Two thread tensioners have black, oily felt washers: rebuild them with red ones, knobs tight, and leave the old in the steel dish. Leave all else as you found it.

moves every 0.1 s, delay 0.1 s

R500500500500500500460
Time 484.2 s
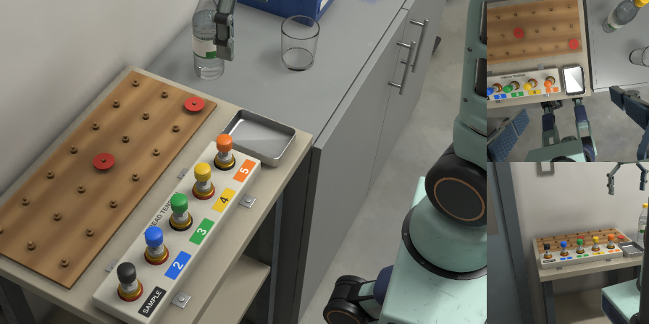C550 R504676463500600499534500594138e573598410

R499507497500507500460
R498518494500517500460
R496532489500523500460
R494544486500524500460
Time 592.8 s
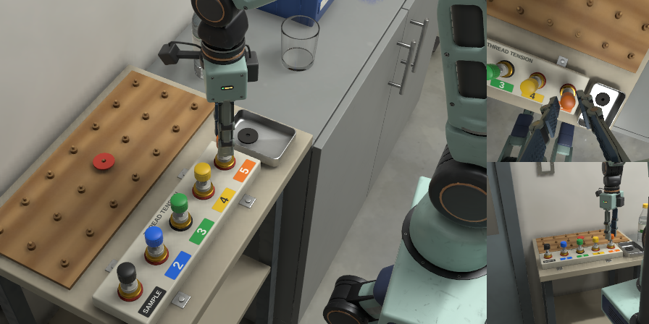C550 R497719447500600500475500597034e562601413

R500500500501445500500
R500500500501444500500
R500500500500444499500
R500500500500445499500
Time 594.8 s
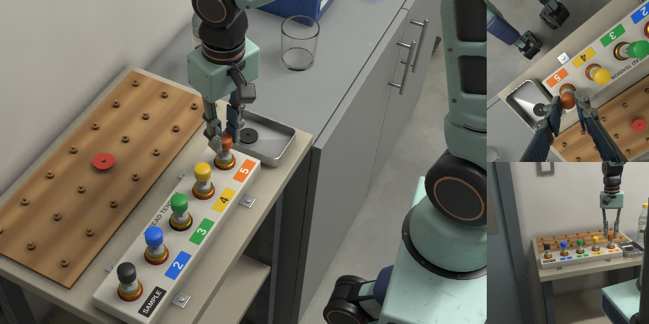C550 R497719447500600500424500435024e563601416

R500500500500541500500
R500500500500550500500
R500500500500552501500
R500500500500553501500
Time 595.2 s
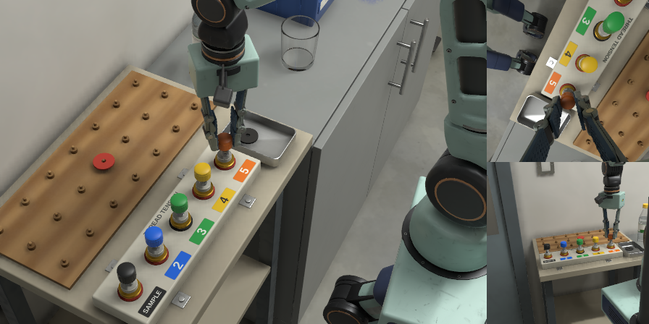C550 R497719447500600500402500481024e563601415

R500500500500552501500
R500500500500552501500
R500500500500553501500
R500500500500553501500
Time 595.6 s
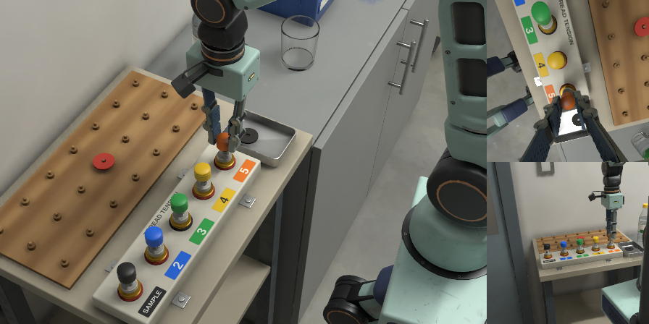C550 R497719447500600500417500556024e562601414

R500500500500553501500
R500500500500552501500
R500500500500552501500
R500500500500553501500
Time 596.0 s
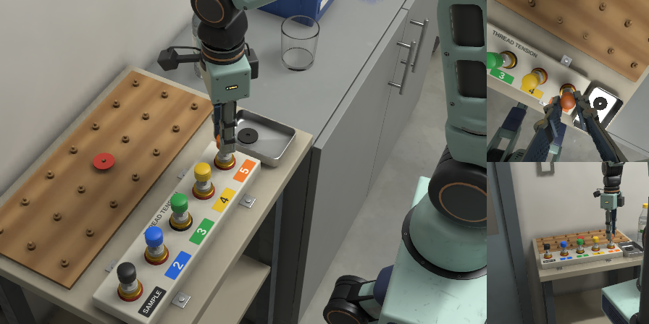C550 R497719447500600500481500598024e562601413

R500500500500553501500
R500500500500553501500
R500500500500552501500
R500500500499552501500
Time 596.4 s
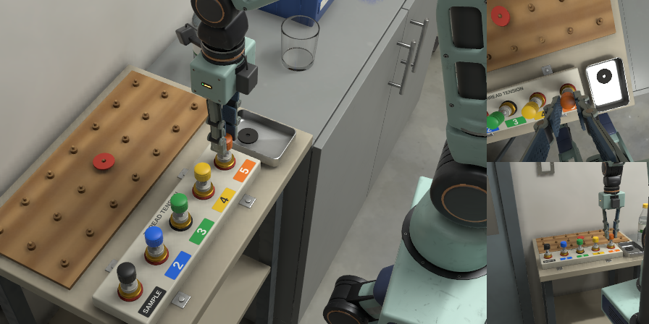C550 R497719447500600500557500582024e561601412

R500500500499552501500
R500500500500553501500
R500500500500552501500
R500500500500553501500
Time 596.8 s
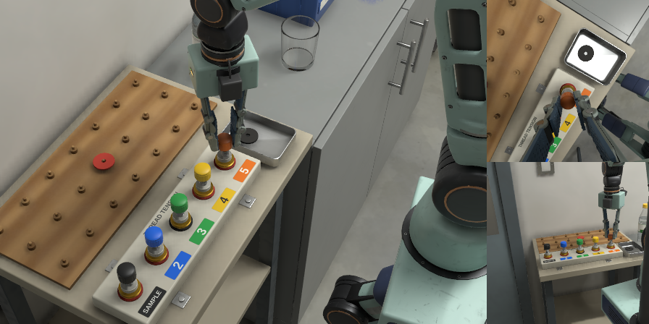C550 R497720447501600500598499519024e561601411

R500500500500553501500
R500500500500553501500
R500500500500552501500
R500500500500552501500
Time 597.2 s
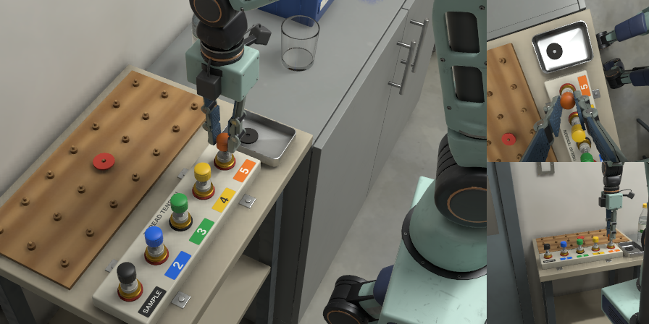C550 R497720447501600500582499443024e560601410

R500500500500552501500
R500500500500552501500
R500500500500549501500
R500500500500531501500
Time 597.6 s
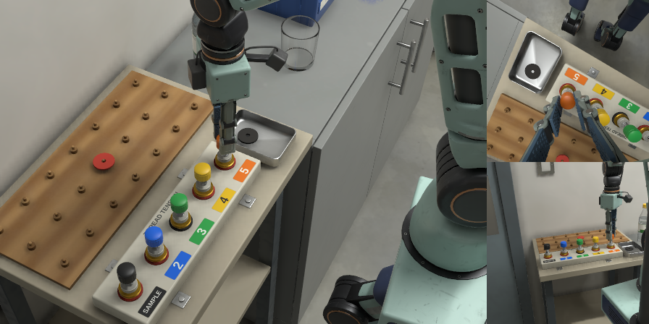C550 R497720447500600500519500402024e559601409

R500500500500511500500
R500500500500502500500
hold
hold
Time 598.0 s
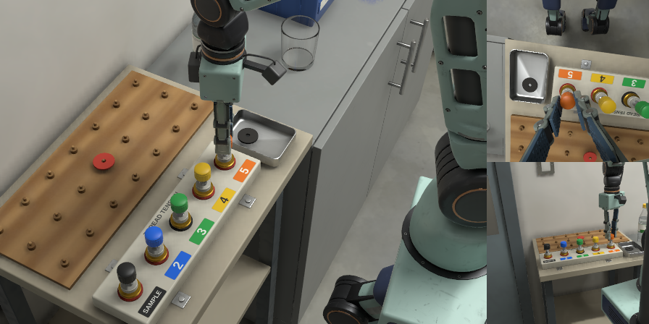C550 R497720447500600500491500400024e559601408

R500500500500500500510
hold
hold
hold
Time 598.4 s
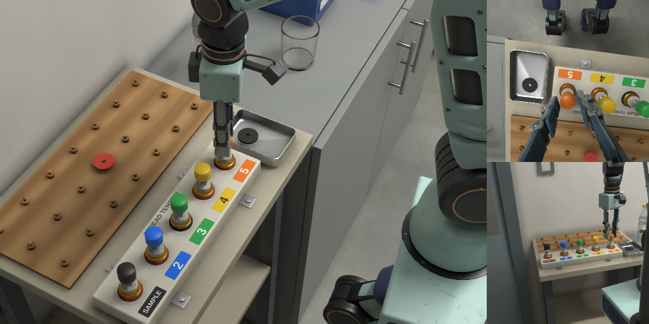C550 R497720447500600500491500400034e559601408

R500500500500496500500
R500500500500476500500
R500500500501456500500
R500500500501446500500
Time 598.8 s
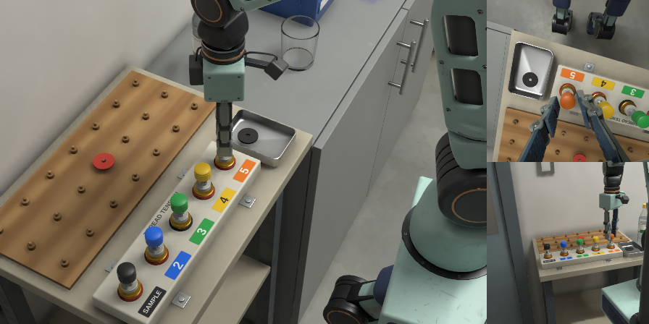C550 R497720447500600500515500401034e559601408

R500500500500444500500
R500500500500444499500
R500500500500444499500
R500500500500444500500
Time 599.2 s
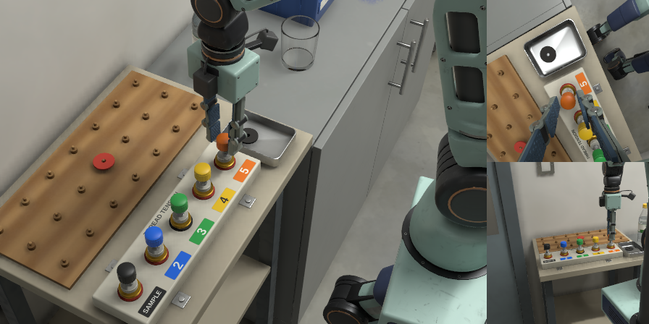C550 R497720447500600500583500444034e560601410

R500500500500444500500
R500500500500444500500
R500500500500444500500
R500500501500445500500
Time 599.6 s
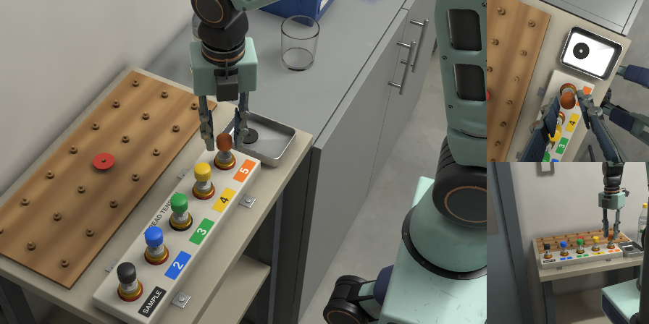C550 R497720447500600500597500525034e561601411

R500500500501445499500
R500500500501444499500
R500500500500444500500
R500500500500445500500
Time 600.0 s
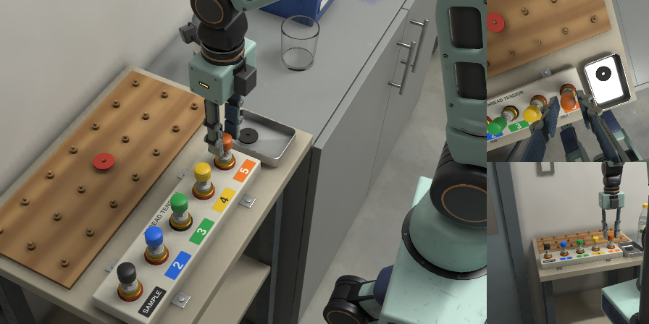C550 R497720447500600500546500589034e561601412

R500500500500444500500
R500500500500444499500
R500500500500444499500
R500500500500444500500
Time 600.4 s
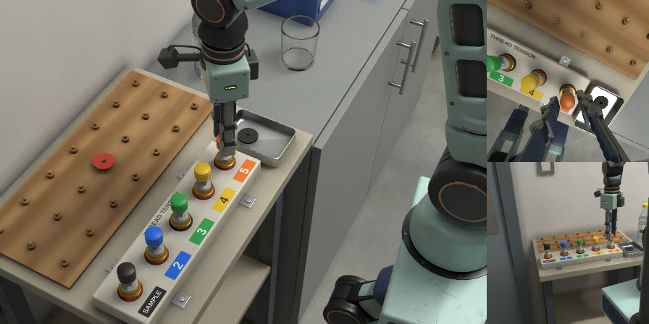C550 R497720447500600500465500594034e562601413

R500500500501444500500
R500500500501445500500
R500500500500445500500
R500500500500444500500
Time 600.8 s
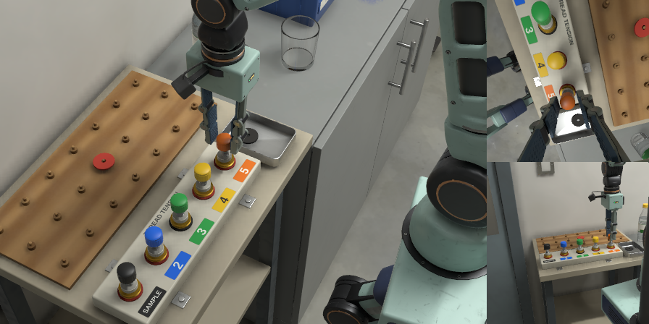C550 R497720447500600500407500538034e563601414

R500500500500444500500
R500500500500444499500
R500500500501447499500
R500500500501464500500
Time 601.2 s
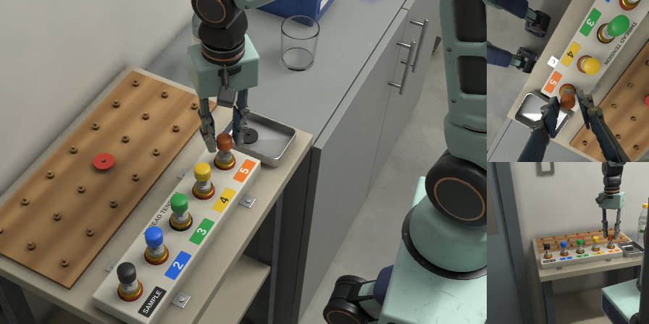C550 R497720447500600500410500457034e563601416

R500500500500483500500
R500500500499494500500
hold
hold
